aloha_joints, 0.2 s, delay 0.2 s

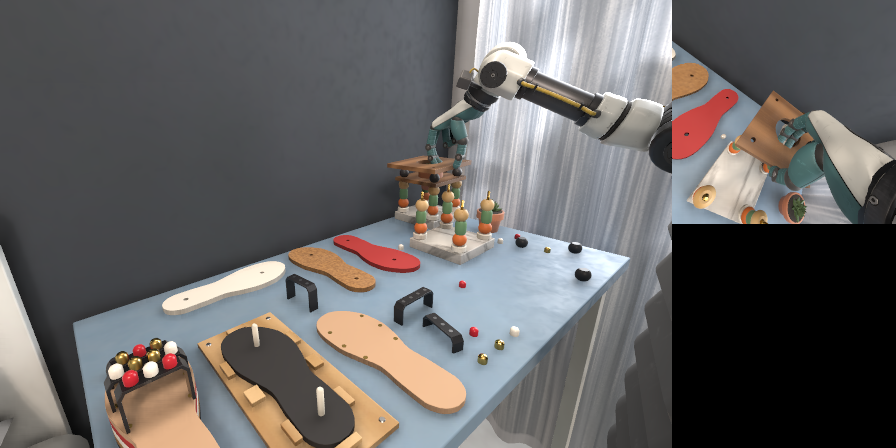R joints 13 30 105 18 -81 22, 494 -399 201, 0 0 -100, 96 -27 0, 35, tips 15 19 124, 23 70 126, 6 70 125, -10 42 57, -22 42 51. Torso joints 439. Base. Camera 234 409 346, 55 -77 -33, -82 -57 -4
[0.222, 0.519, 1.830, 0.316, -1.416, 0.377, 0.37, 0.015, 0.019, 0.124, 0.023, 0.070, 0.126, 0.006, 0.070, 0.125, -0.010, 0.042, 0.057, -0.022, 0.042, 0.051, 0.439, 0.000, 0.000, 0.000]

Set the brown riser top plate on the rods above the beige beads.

[-0.126, 0.736, 2.054, 0.391, -1.268, 0.614, 0.22, 0.016, 0.035, 0.121, 0.023, 0.061, 0.124, 0.006, 0.063, 0.123, -0.010, 0.042, 0.056, -0.022, 0.042, 0.051, 0.439, 0.000, 0.000, 0.000]
